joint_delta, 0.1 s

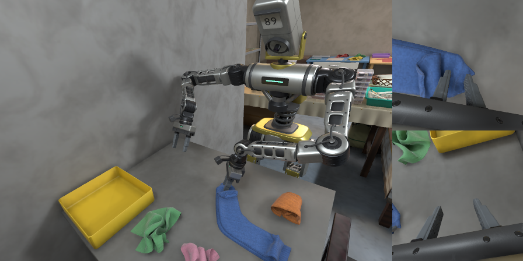R joints 65 78 -85 123 50 -56 53, 435 -311 136, 50 4 -86, 7 -100 0, 60. L joints 61 15 -95 92 49 -62 33, 411 -51 16, 23 -26 -94, -78 -62 -2, 27. Torso joints 448. Base. Camera 943 330 637, -63 -63 -45, -68 73 -8

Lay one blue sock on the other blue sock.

R500500500500501500500500 L500504501493505507490496 B500500500
